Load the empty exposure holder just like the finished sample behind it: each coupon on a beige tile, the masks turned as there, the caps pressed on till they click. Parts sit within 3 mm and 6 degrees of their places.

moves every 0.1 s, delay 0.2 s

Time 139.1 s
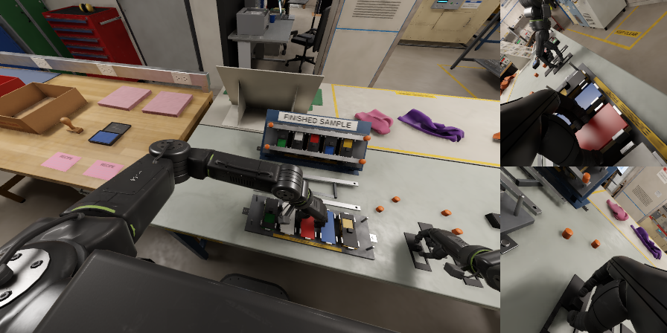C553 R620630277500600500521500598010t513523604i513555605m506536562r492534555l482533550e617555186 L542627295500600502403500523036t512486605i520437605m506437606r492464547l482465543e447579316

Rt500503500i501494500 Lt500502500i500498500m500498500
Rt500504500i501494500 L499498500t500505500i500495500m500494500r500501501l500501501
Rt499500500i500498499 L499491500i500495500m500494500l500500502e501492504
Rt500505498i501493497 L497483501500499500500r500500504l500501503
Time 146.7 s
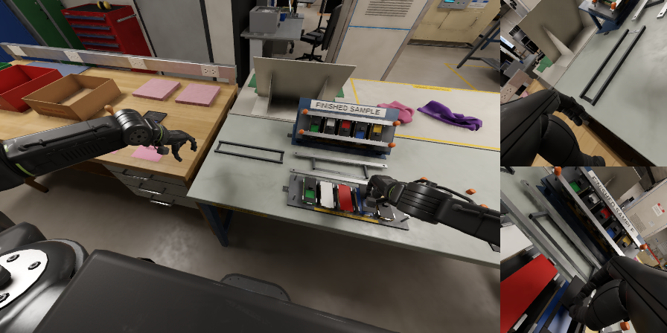C553 R594620315513599508518490598002t514528604i513548605m506538553r492536547l482535543e626549232 L440608349500600500445500416050t512492604i520430605m506429606r492466555l482467550e377553276

R499503497
R499501496499500500500
R499501497495501501500
R499502499492501502500
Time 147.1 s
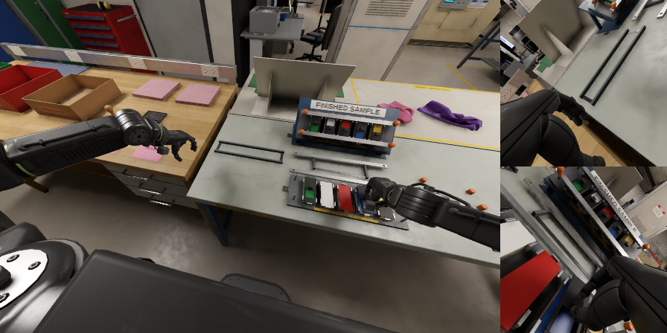C553 R594622314513599509517489598002t512528604i513548605m506538553r492536547l482535543e626550231 L440608349500600500445500416050t512492604i520430605m506429606r492466555l482467550e377553276

R498502501493501502500
R496501501495500503500t502512496i503485494
R498500500499500506500
R500500499501500509500
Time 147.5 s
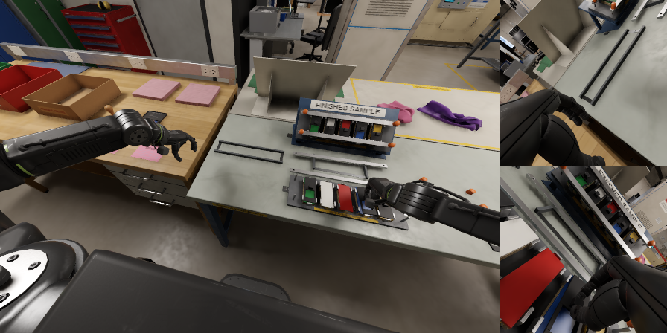C553 R594623314511599502518496598001t512529604i513548605m506538553r492536547l482535543e625549234 L440608349500600500445500416050t512492604i520430605m506429606r492466555l482467550e376553276

R502501499502500510500
R502502499502500508500
hold
R501500499501500503500
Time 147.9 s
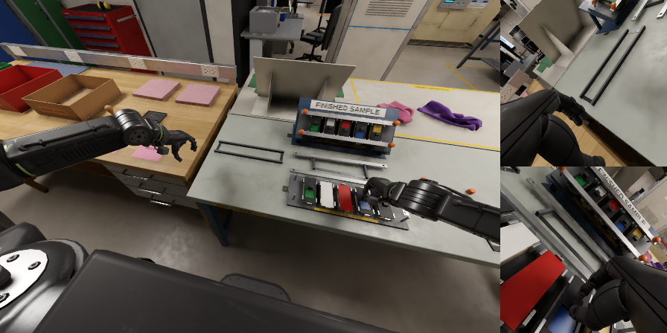C553 R594623314503600502518498598002t514528604i515548606m506538553r492536547l482535543e626550231 L440608349500600500445500416050t512492604i520430605m506429606r492466555l482467550e376553276

hold
hold
hold
hold
